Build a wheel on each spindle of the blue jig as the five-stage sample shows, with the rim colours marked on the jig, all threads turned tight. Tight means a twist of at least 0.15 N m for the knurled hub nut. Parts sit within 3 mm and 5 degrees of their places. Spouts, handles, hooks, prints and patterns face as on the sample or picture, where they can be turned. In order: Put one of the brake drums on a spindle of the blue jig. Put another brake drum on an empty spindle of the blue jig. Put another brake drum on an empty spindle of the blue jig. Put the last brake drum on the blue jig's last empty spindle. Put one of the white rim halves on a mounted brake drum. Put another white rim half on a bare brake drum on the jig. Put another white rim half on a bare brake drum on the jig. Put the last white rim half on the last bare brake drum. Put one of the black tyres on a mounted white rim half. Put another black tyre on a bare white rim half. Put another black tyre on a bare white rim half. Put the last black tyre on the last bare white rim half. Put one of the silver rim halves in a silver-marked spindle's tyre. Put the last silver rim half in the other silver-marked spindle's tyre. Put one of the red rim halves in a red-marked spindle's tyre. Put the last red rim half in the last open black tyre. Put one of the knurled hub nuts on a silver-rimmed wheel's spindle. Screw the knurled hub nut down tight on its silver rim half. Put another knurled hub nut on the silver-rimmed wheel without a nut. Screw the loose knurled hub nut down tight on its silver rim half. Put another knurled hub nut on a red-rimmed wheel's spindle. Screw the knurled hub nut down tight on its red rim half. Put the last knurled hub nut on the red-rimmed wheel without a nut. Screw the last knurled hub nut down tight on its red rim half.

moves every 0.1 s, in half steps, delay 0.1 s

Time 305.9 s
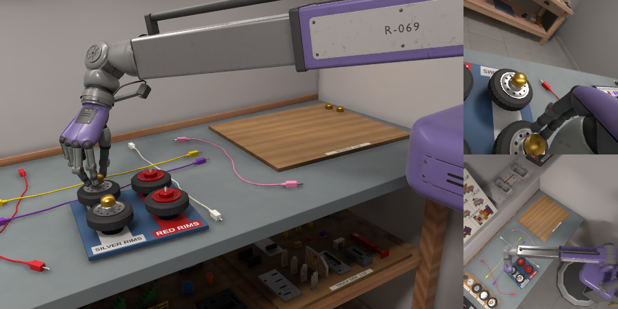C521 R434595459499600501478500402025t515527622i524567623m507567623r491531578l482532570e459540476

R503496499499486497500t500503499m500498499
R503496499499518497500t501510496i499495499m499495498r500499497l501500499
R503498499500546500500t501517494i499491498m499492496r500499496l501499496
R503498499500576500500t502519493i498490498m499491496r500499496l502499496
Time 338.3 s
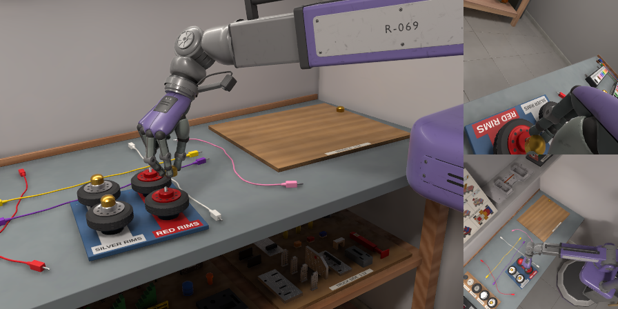C521 R471588450501600501442501419017t514530622i524561623m506563622r492529564l483531556e506534462

R497500493
hold
hold
Rt502511496m500497499
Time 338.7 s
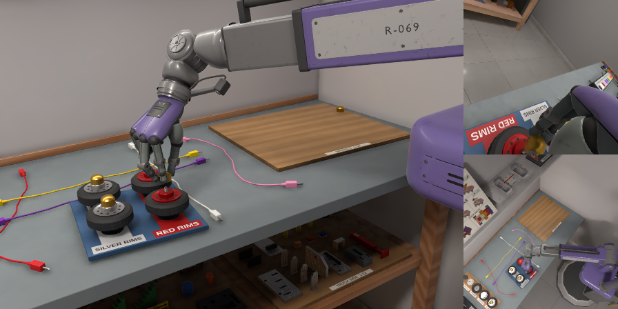C521 R469589447500600500445500417017t515530622i524561623m506563622r492529564l483531556e503535460

hold
R503498502
R505500503t502513496i498492498m500496499
Rt503515496
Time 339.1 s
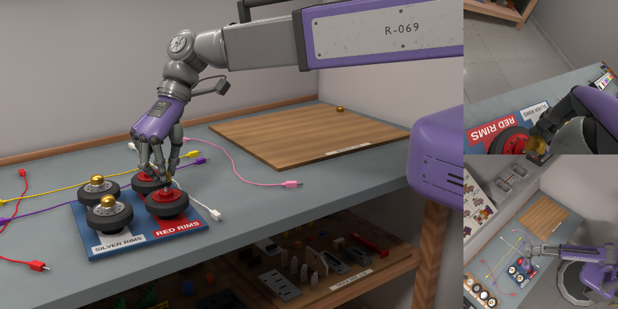C521 R469589447500600500444500417016t514530621i524561623m506563622r492529564l483531556e503535461

Rt503515495i498491498m500495499
hold
Rt502513496i499492498
R503500499t502512496i499493498m500497498
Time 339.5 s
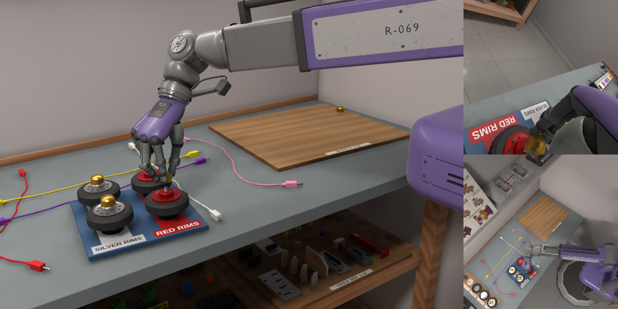C521 R470589448500600500444500417016t514531622i523561623m506563623r492529564l483531556e504535461

R501506498t502510497m500498499
R501512498t502509497i499494498
R500516500
R500516500t502510497
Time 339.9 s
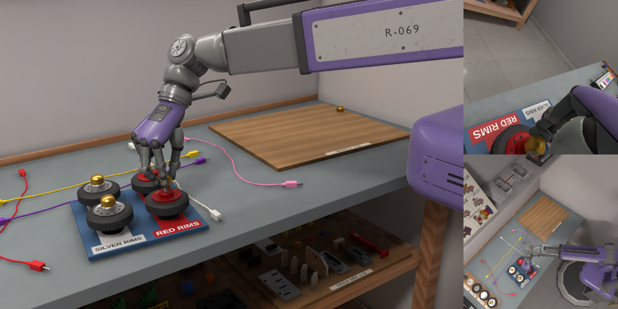C521 R469592447500600500444500417017t514530622i524561623m506563622r492529564l483531556e504536461

R502512501t502511497
R503508499
hold
hold
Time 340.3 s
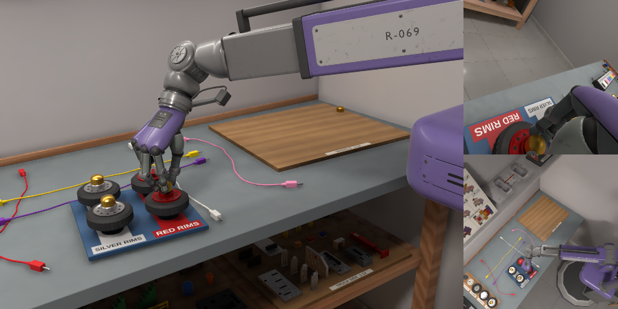C521 R469594447500600500444500417017t514530622i524561623m506563622r492529564l483531556e503539461

R502500501500524500500t502510497
R502500501500552500500
R501500498500580500500
R501500498500598500500
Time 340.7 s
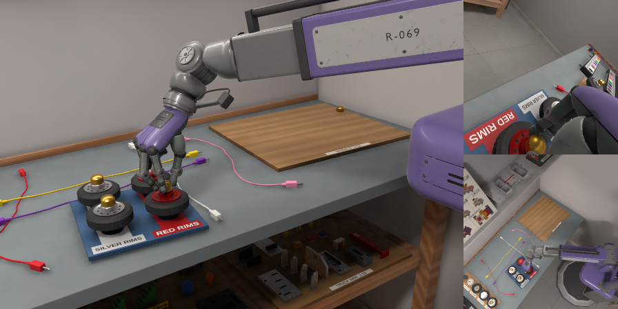C521 R469594447500600500431500428017t514531622i524561623m506563622r492529564l483531556e507539458

R501500498500608500500
R500500500502610501500
R500500500502606501500t503510497
R500500500502600501500
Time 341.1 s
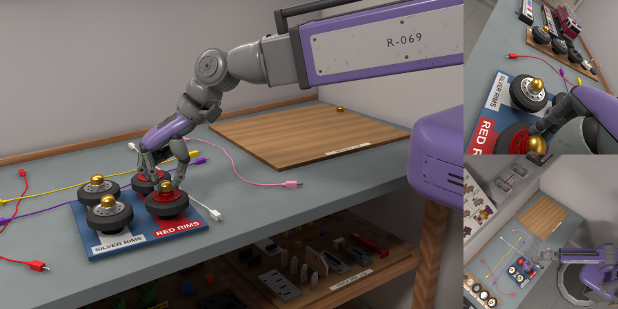C521 R469594447501600499400501502016t514530622i524561623m506563622r492529564l483531556e518538443

R500500500502596501500
R500500500502596501500
R500500500503600499500
R500500500503606499500
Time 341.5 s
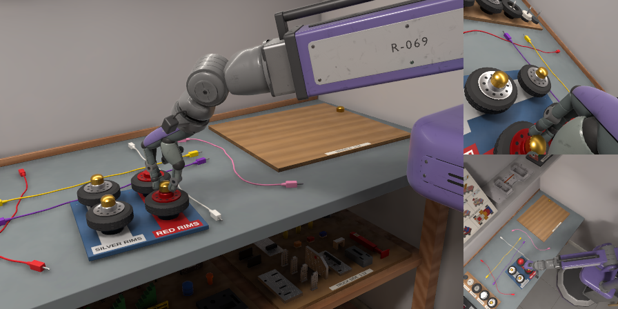C521 R469594447500600499424501565016t514530622i524561623m506563622r492529564l483531556e517538428

R501500503503610499500
R501500503503610499500
R501500503501610498500
R501498503501612498500
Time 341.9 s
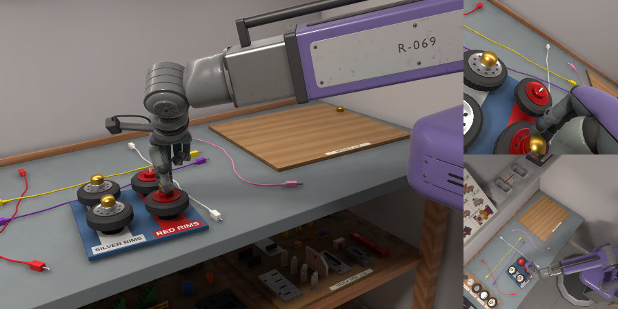C521 R469594448499600500492500600016t514530622i524561623m506563622r492529564l483531556e502539418

R502500501499612497500
R502500501499610497500
R501500503499602497500t502506498i499497499m500498499r500500499
R502498501499584497500t500501500i500499500m500499500r500500499l500500501
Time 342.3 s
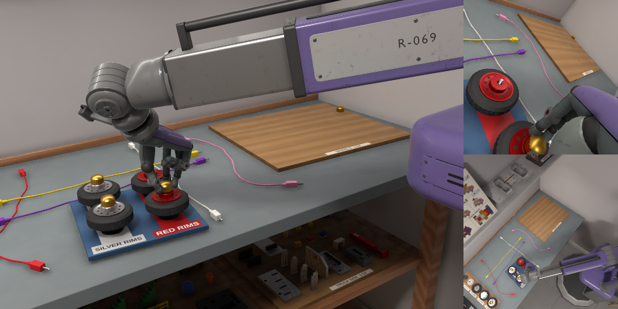C521 R469594448499600500565501576017t514530622i524561623m506563622r492529564l483531556e481539420

R502498501499558497500t500499500i500501500m500501500r499500500l499500500
R502498501499528497500r499500500l501500500
R500498500498508499500t501499500i500501500m500501500r500500499l501500500
Ri500501500m500502500r501500500
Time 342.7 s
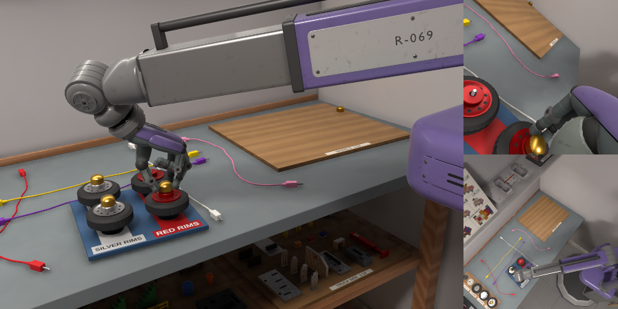C521 R469594448500600500587500550020t513529622i524562623m506565622r492529564l483531556e471540426

Rt500496500i500504500m500505500
Rt501497500i499508500m500505500r500500503l500500502
Ri500506500m500503500r499501509l499500507
R502498501500490500500i500503500l499501511
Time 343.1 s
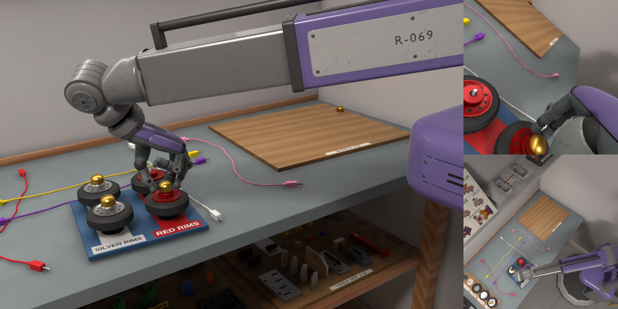C521 R469594448500600500587500550028t514526622i524568623m506570623r493529566l483531557e471539427

R504498500500468500500r499502508l500501510
R504498500500440500500r499502505l500501506
R503498499500416500500l500501504
R503498499502402501500r500500502
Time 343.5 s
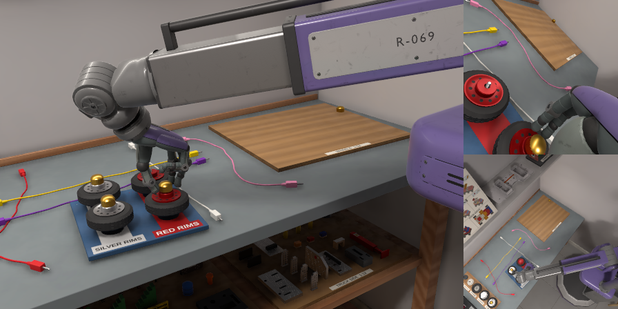C521 R469594448500600499568500573029t515526622i524570623m506570623r491531577l482532568e476539423

R503498499501394503500r500500501
R503496499501396503500
R503498499499394502500l500500501
R503498499501394503500
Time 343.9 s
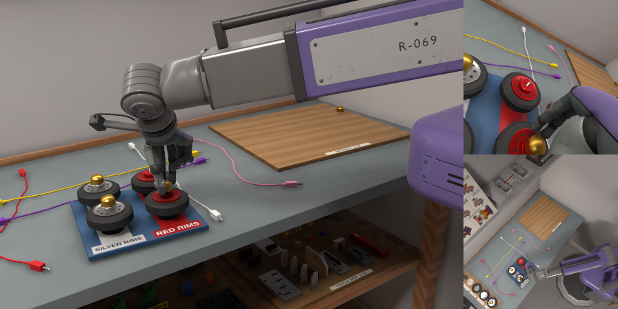C521 R469594448500600500501500600029t515525622i524570623m506570623r491531578l482532570e494539417

R503498499501394503500
R503496499501394503500
R502498501499398502500
R503498502499398502500
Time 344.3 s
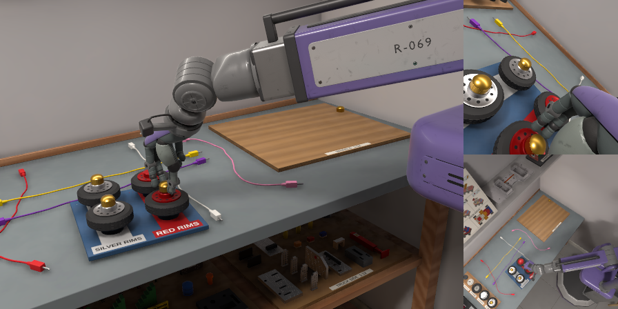C521 R469594447501600500431501573029t515525622i524570623m506570623r491531579l482532570e512538423

R502498501498402503500
R501496503498404503500
R501498503498400503500
R502498501498396503500
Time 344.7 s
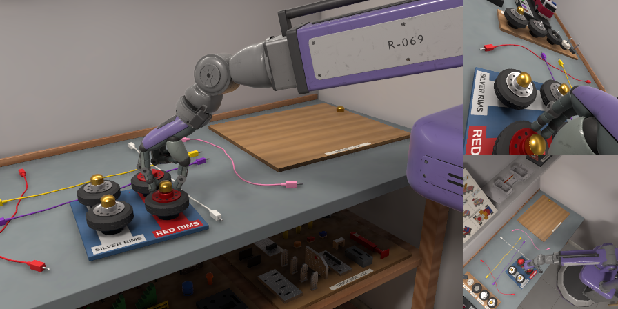C521 R469594447501600501401501511029t515525622i524570623m506570623r491531579l482532570e519538437

R502496501498392503500
R502496501497394501500
R502496501497394501500
R502496501497394501500
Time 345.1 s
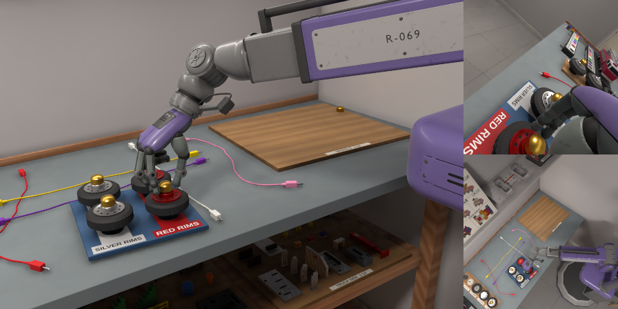C521 R469594447500600501420501439029t515525622i524570623m506570623r491531579l482532570e512539453

R502498501498394499500
R502498501498394499500
R502498501498394499500
R502496501498398499500t500502500i500498500m500499500
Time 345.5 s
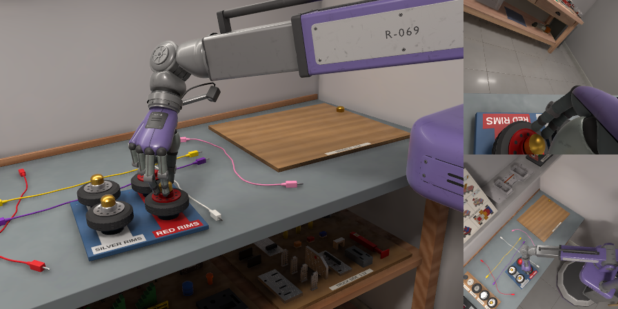C521 R469594447499600501483501401029t515525622i524570623m506570623r491531579l482532570e495539463

R501496503499414497500t500504500i500495500m500496500
R502496501499438497500t500504500i500495500
R503496499499466497500t500504500i500495499m500496500
R501498498499492497500t500504500m500496500
